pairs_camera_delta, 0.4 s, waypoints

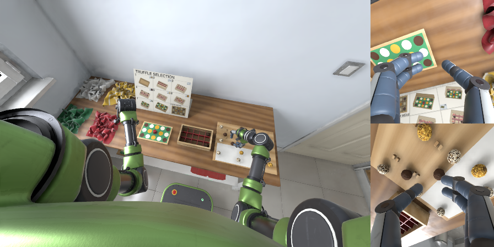R 317 108 896, -11 34 93, 51 82 -24, 31, tips 0 -25 146, 12 23 146, -12 24 146. L -339 -10 887, 0 49 87, -80 -52 30, 32, tips 0 25 145, 12 -24 146, -12 -24 147. Base. Camera 1709, 0 -49 -87

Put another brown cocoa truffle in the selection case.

R: position x=+8 y=+24 z=+37 rotation rx=+0.6 ry=+0.5 rz=+1.2 grip=-1 thumb thumb_x=+0 thumb_y=+1 thumb_z=+0 index index_x=+0 index_y=+0 index_z=+0 middle middle_x=+0 middle_y=+0 middle_z=+0 | L: position x=+0 y=+0 z=+0 grip=+1 thumb thumb_x=+0 thumb_y=+0 thumb_z=+0 index index_x=+0 index_y=+1 index_z=+0 middle middle_x=+0 middle_y=+0 middle_z=+0 | base forward=+0 left=+0 turn_left=+0.0
